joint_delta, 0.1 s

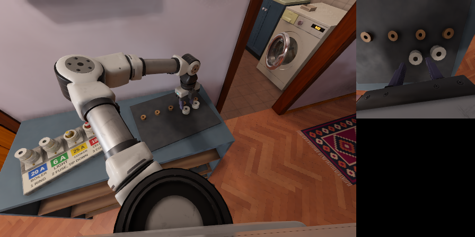R joints -40 106 105 104 78 72 -91, 733 -78 882, 0 0 -100, 53 -85 0, 52. Torso joints 640. Base. Camera 244 -5 1422, 60 -4 -80, -6 -100 0

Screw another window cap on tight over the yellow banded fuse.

R505490512497511491498500
